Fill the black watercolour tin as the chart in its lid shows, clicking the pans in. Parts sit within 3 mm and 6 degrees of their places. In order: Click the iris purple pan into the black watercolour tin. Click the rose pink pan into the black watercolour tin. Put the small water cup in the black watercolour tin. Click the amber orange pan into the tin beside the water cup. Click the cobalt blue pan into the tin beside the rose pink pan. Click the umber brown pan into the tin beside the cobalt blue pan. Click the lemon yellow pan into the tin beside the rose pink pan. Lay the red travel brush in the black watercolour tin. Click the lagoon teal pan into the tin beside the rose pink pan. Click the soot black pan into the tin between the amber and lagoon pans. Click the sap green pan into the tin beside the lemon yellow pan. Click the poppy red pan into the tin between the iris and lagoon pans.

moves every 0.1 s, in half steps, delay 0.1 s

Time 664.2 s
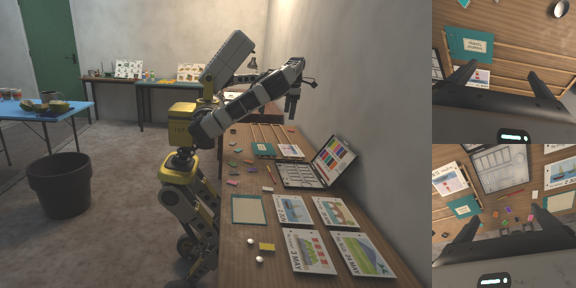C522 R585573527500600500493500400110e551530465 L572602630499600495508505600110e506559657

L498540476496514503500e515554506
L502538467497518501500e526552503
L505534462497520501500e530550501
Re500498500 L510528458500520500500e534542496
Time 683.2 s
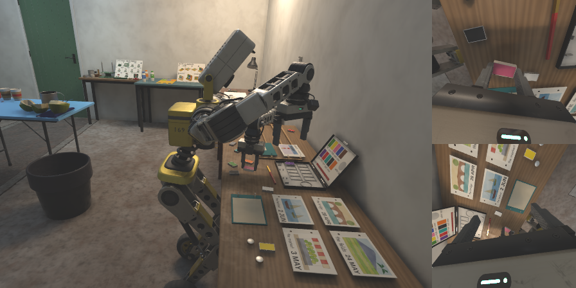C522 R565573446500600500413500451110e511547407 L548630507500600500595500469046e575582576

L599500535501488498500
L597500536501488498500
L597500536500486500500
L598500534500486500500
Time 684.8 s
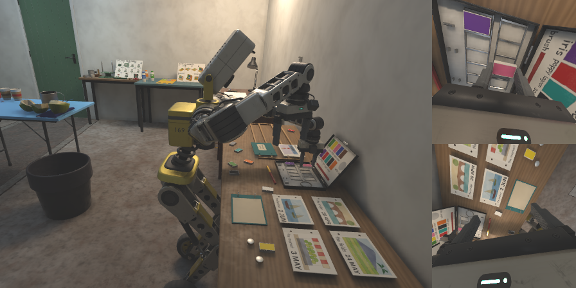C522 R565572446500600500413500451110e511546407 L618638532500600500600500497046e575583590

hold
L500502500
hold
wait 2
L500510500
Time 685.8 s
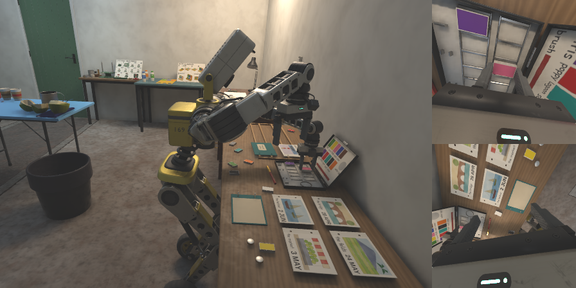C522 R565573446500600500413500451110e511546407 L618643532500600500600500496046e574585589

L500520500
L500524500
L499532502
L499534502
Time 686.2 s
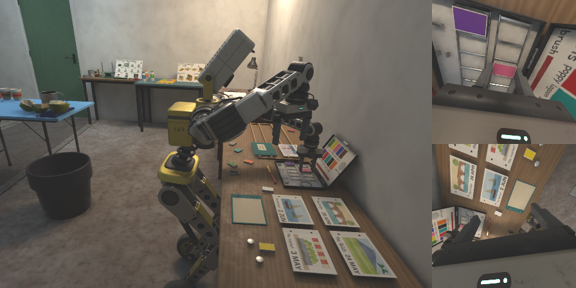C522 R564572446500600500413500451110e511546407 L618644532501600500600499496046e574586589

hold
L500524500
L500514500
L500504500
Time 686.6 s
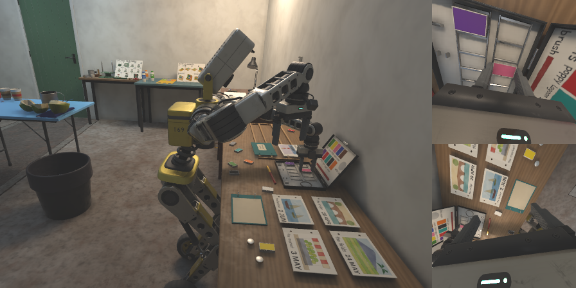C522 R564573446500600500413500451110e511547407 L618644532500600500600500496046e574586589

L500498500
hold
L500496500
hold
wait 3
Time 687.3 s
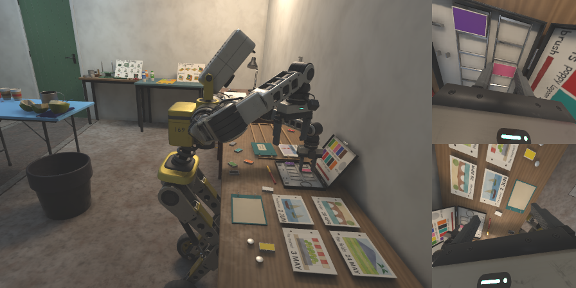C522 R565573446500600500413500451110e511546407 L618644532500600500600500496046e574586589

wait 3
L500496500500500500510
L500496500500500500507
hold
hold
L499490502
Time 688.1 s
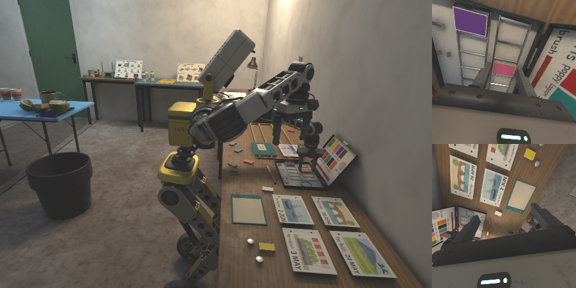C522 R565573446500600500413500451110e511546407 L618644532500600500600500496053e574586589

L497468501
L489448515500500500509
L477438537e497468551
L463448562e490474575
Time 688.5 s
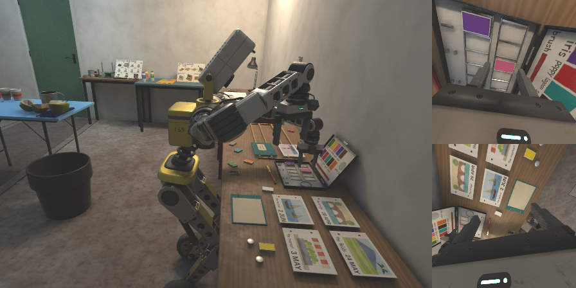C522 R565573446500600500413500451110e511546407 L616635534500600500600500496062e574581595

L451470578e479488594
L447490587e469500600
L445498590e461502598
L445500590e454500594
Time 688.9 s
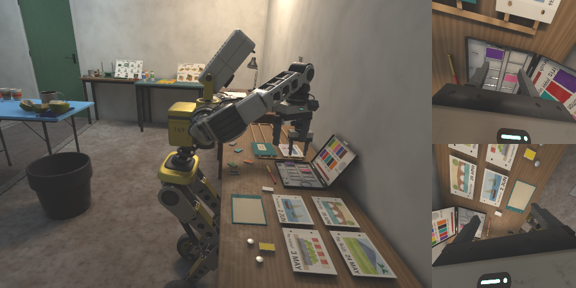C522 R565573446500600500413500451110e511546407 L606629551501600500600499496062e568580616

L445504590e448498588
L444502588
L443502589
L445502590
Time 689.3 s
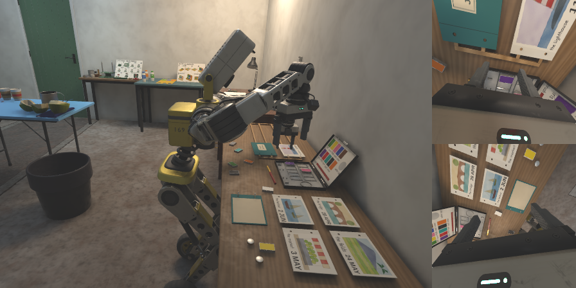C522 R565573446500600500413500451110e511546407 L594629571501600500600499496062e555579636

L446502589
L446500589
L446500589
L446502589
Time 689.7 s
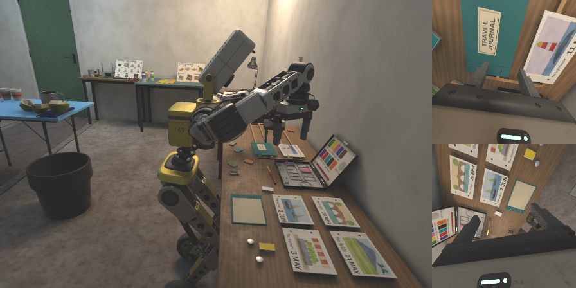C522 R565573446500600500413500451110e511546407 L582629591501600500600499496062e535578650

L446500589
L446500589
L446500589
L446500589
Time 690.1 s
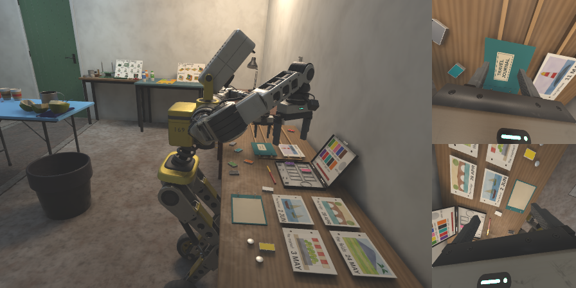C522 R565573446500600500413500451110e511546407 L570630611501600500600499496062e511575658

L444500588
L444502588e396486497
L446500589e403490489
L447500590e413490483
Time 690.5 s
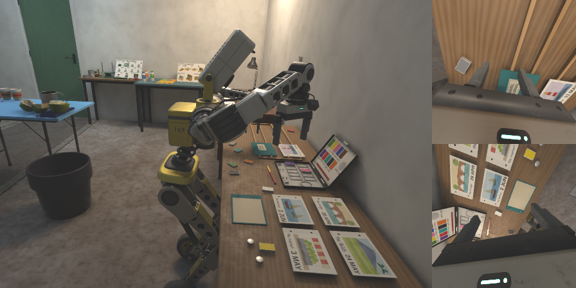C522 R565573446500600500413500451110e511547407 L557630630500600500600500496062e488572658

L446500589e422492479
L446500589e426492477
L446500589e438496476
L447504587
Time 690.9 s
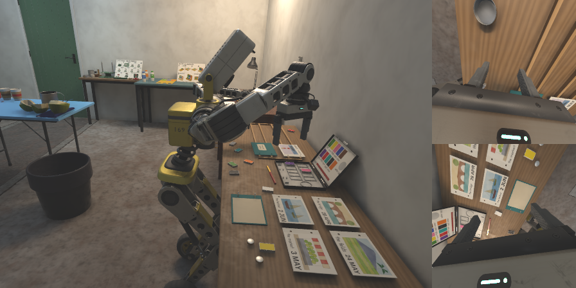C522 R565573446500600500413500451110e511546407 L545630650501600499600499496062e471570653

L449510582502500501500
L457518568
L472524546
L486524524
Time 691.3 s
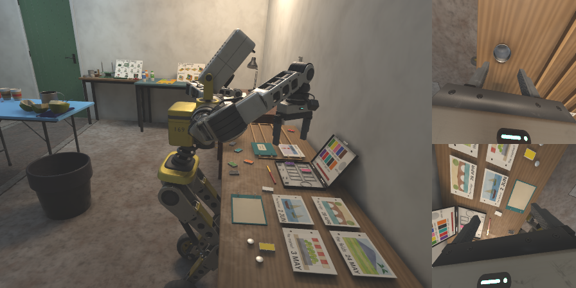C522 R565573446500600500413500451110e511546407 L535632666500600500600500496062e465569649

L495520509
L500514500
hold
L500502500
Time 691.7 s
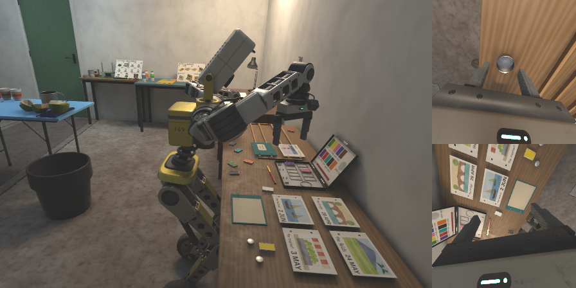C522 R565573446500600500413500451110e511546407 L534636668500600500600500496062e465569649

L500502500
hold
hold
hold
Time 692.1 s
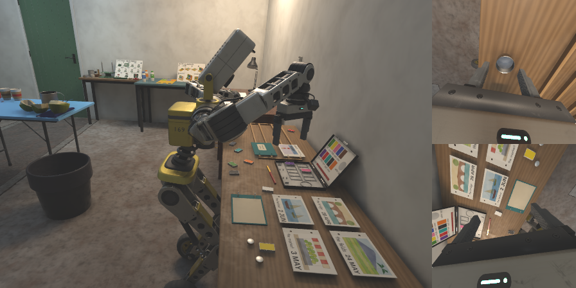C522 R565573446500600500413500451110e511546407 L534637668500600500600500496062e465569650

L502514501
L503528502
L503532502e509510505
L502528501
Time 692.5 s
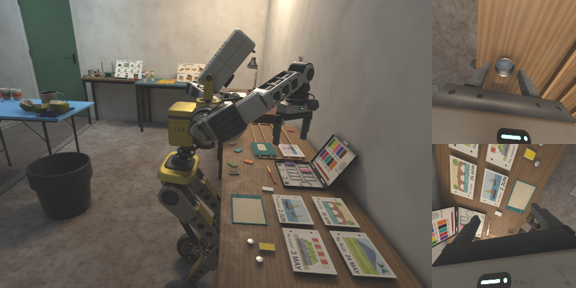C522 R565573446500600500413500451110e511546407 L535641668500600500600500496062e466570650

L502518501
L500508500
L500504500
hold
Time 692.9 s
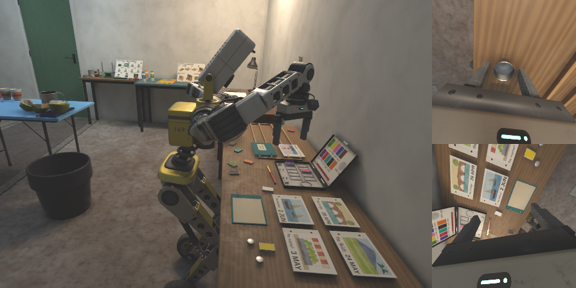C522 R565573446500600500413500451110e511546407 L535644668500600500600500496062e467571651

hold
L500498500500500500474
hold
hold
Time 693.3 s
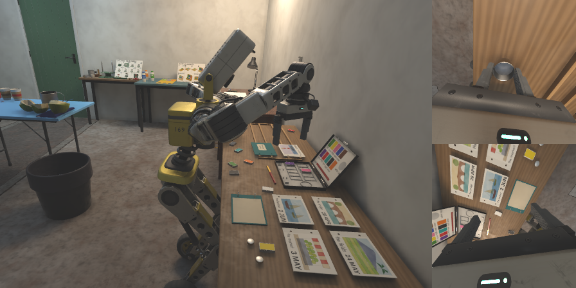C522 R565573446500600500413500451110e511546407 L535644668500600500600500496043e467571651

hold
L500496500500500500490
L500478500500500500490
L501456494
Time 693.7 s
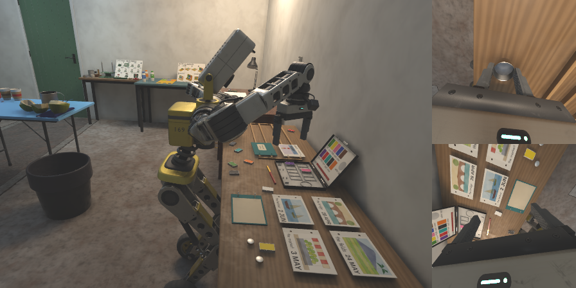C522 R565573446500600500413500451110e511546407 L535642668500600500600500496043e467570650

L510436474
L523430451e502496501
L531452428e514504508
L538478411e531506515
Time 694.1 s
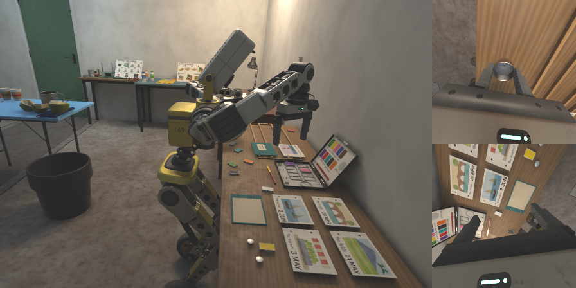C522 R565573446500600500413500451110e511547407 L539629658500600500600500496043e467570651

L544492405
L543500403
L543500403
L543500403
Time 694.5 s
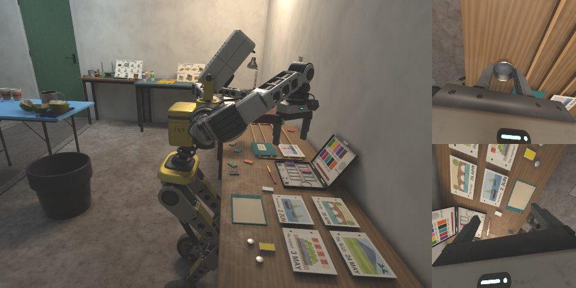C522 R565573446500600500413500451110e511546407 L549628637500600501600500496043e479570655

L543500403
L543500403
L543500403
L542502404
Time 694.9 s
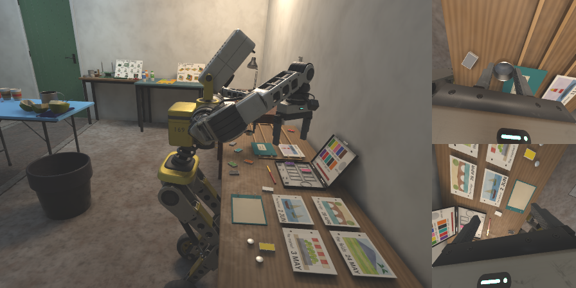C522 R565573446500600500413500451110e511546407 L558628615500600501600500496043e501573659

L542500404
L543500403
L543500403e624516464
L543500403
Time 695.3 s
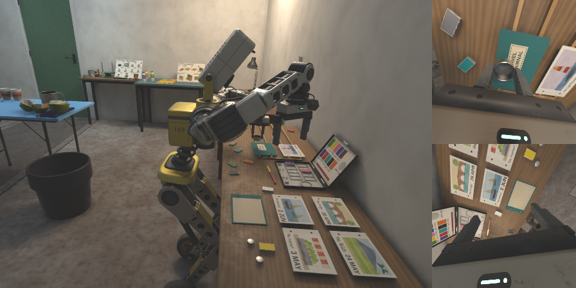C522 R565573446500600500413500451110e511547407 L567628594500600501600500496043e528578654

L543498403
L543500403
L542500404498500499500
L542500404
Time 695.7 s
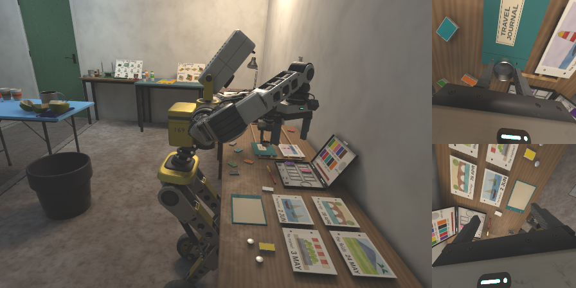C522 R565573446500600500413500451110e511547407 L577628573500600501600500496043e551580639

L543500403
L543500403e567498414
L543500403e558496409
L542500404e550494407
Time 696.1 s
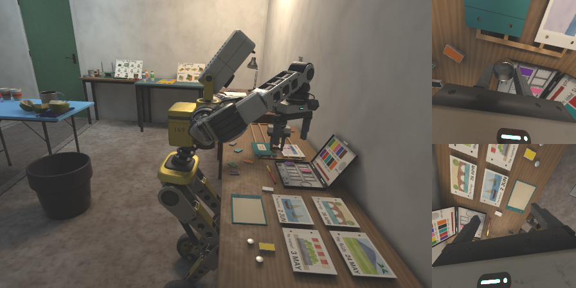C522 R565572446500600500413500451110e511546407 L586628551500600501600500496043e566580620

L542500404
L543498403
L543498403
L542500404
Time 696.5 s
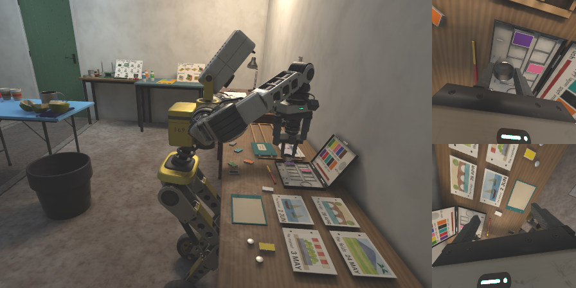C522 R565573446500600500413500451110e511546407 L596628530500600501600500496043e574580598

L544500405
L544504405
L542514409
L538524420
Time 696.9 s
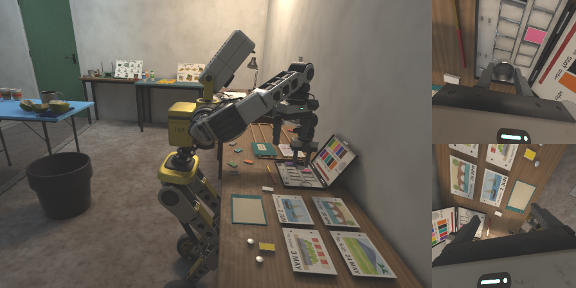C522 R565573446500600500413500451110e511546407 L605630509499600501600501496043e575579574

L525534447
L516538472
L508530491
L504520497
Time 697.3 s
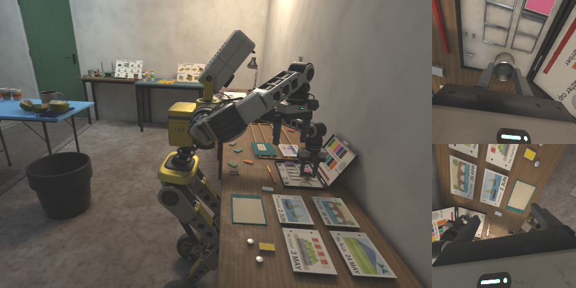C522 R565573446500600500413500451110e511546407 L608637501500600500600500496043e572582563

L502510501
L499506502
L499502502
hold
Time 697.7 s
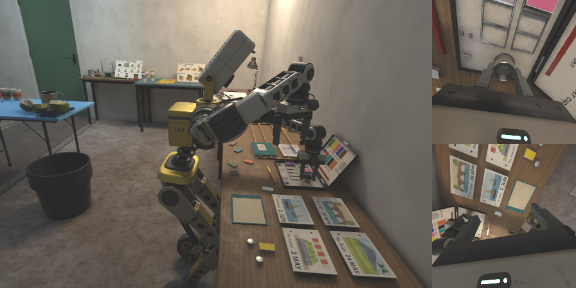C522 R565573446500600500413500451110e511547407 L608638501500600500600500496043e572583564

hold
L502510501
L501522503
L499522502
L500514500
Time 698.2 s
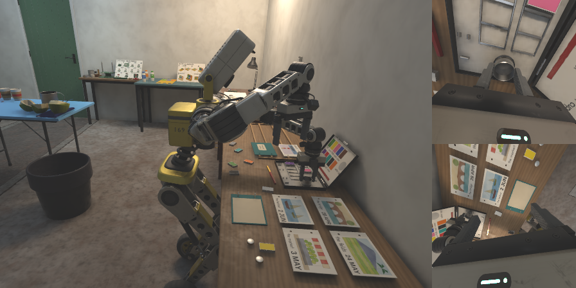C522 R565573446500600500413500451110e511547407 L609641502500600500600500496043e572584564

L500510500e500498500
L500508500
hold
L500502500
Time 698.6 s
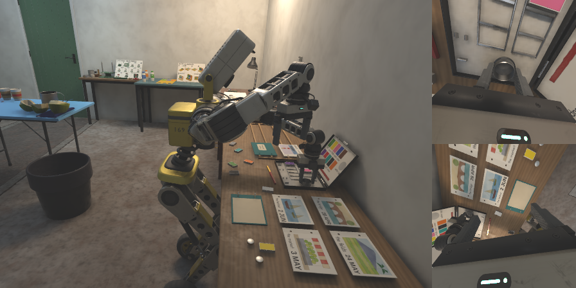C522 R565573446500600500413500451110e511546407 L609643502500600500600500496043e572585564

hold
hold
L500502500500500500510
L500502500500500500508
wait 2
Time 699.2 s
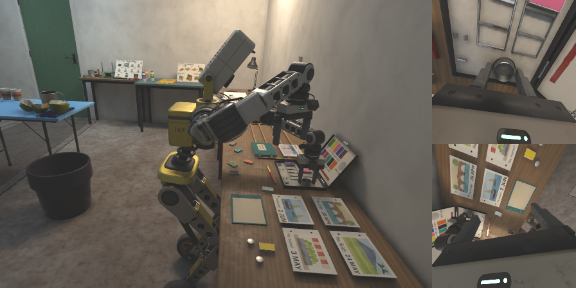C522 R565573446500600500413500451110e511547407 L609643502500600500600500496051e572585564

L500486500
L500464500
R499506511500504500460 L498440512500500500509
R495516529500506500460 L490424534
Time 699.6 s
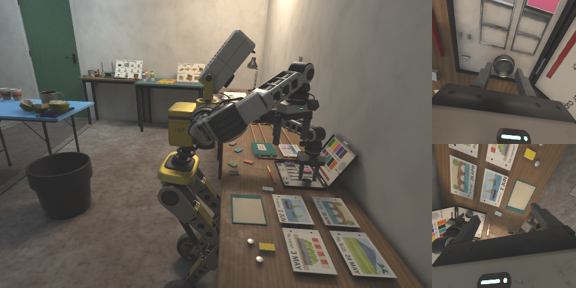C522 R565573446500600500413500451110e511546407 L608638502500600500600500496051e572583564

R492530555500510500460e509486509 L483430559
R490542579500516500488 L478456584
R488548590500522500500 L475482598e505492613
R487550593500524500500 L472496603
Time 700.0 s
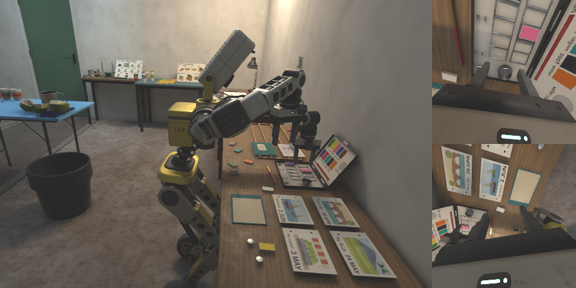C522 R562582462500600500407500462065e515543410 L604625519501600500600499496060e575577585

R487550593500526500500e539468533 L471500605
R487548593501526498500e544464541 L471502605
R487550593503528499500e549466548 L471504605
R487550593503530499500e552466559 L471502605
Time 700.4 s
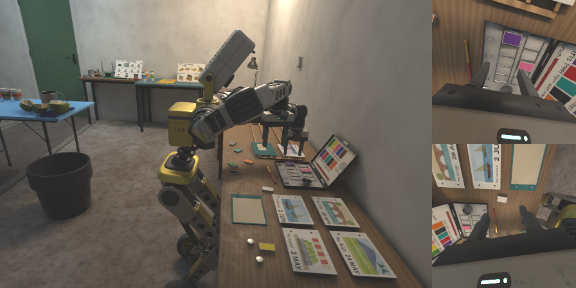C522 R559593482500600499402500482065e525536419 L598625542501600500600499496060e571578609

R488550594502530501500e556468568 L472502603
R488550594502530501500e557470578 L472502603
R488550594501530498500 L473502604
R487550593501530498500 L473500604
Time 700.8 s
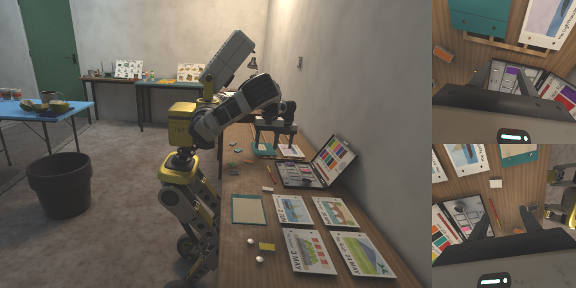C522 R556604503500600499400500505065e537529437 L592625565501600500600499496060e560579630

R488550594503530499500 L472500603
R488550594503530499500 L472500603
R488550594501528498500e533494613 L472500603
R488550594501528498500e527500616 L472500603
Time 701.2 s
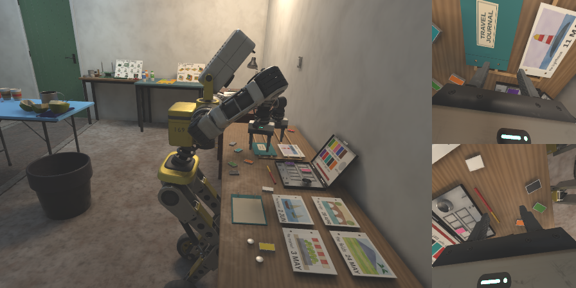C522 R553615523500600499404500527065e547527460 L585625588500600500600500496060e542578646

R489550593502526501500e522510611 L472500603
R489550593502524501500 L472500603
R488552590501522498500 L475500598
R490554584501520498500 L476500592
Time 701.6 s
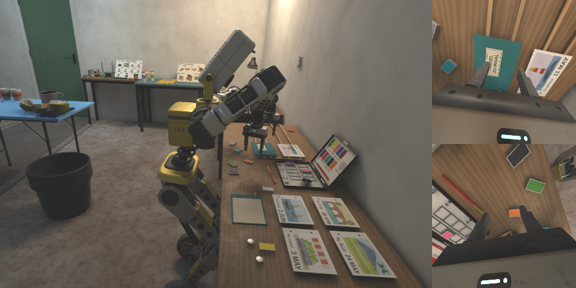C522 R550627543500600499410500544065e551530484 L579625611500600500600500496060e523576655

R492554564503516499500 L481500574
R496548539e513542542 L487500552
R498536520e521542516 L492500530
R501522507500502500500e517530503
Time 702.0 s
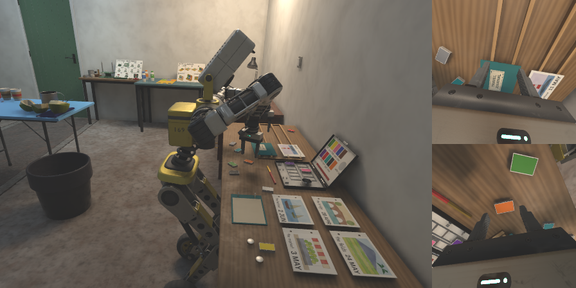C522 R549637553500600500414500551065e553539495 L576625623500600500600500496060e513575658

R502512501e510518499 L499500502
R501508498e509514496
R500504500e507510495
hold
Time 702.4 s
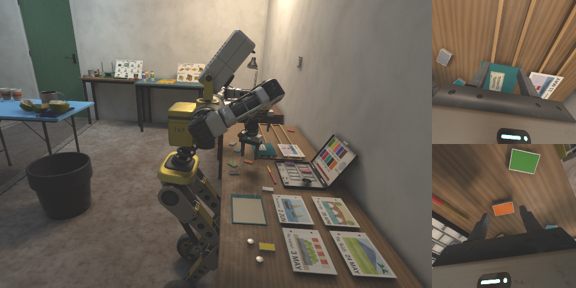C522 R549639553500600500414500552065e555543495 L576625623500600500600500496060e512575658

hold
hold
R501512498
R501522498e510520499
R499526497e515528497
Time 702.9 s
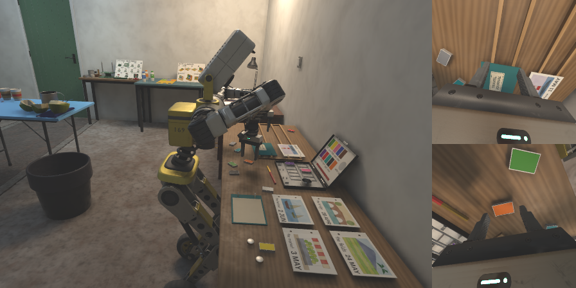C522 R549640553500600500414500552065e556543495 L576625623500600500600500496060e512575658

R501522498e513524498
R500514500e509520496
R499508502e507516495
R500502500
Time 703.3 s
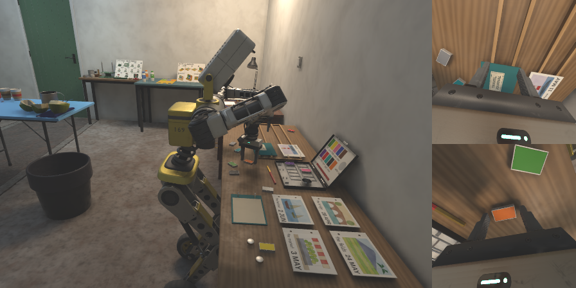C522 R549645553500600500414500552065e559549494 L576626623500600500600500496060e512575658

hold
hold
R500500500500500500465
hold
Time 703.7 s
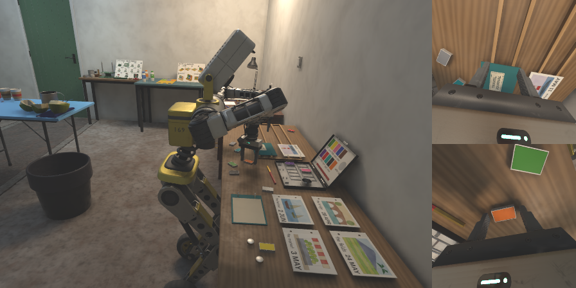C522 R549645553500600500414500552047e559550494 L576625623500600500600500496060e512575658

hold
hold
R500488500500498500490
R500468500500498500490
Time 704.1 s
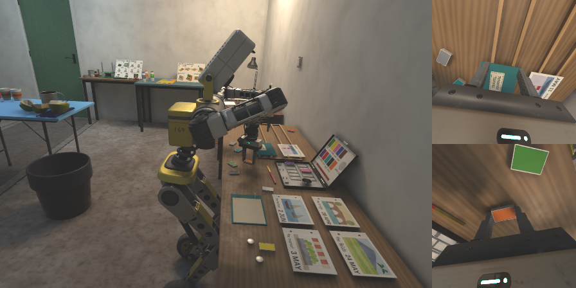C522 R549645553500600500414500551046e559550494 L576625623500600500600500496060e512575658

R513450489500496500490
R535440474500490500500
R557448461500484500500
R570470450500480500500
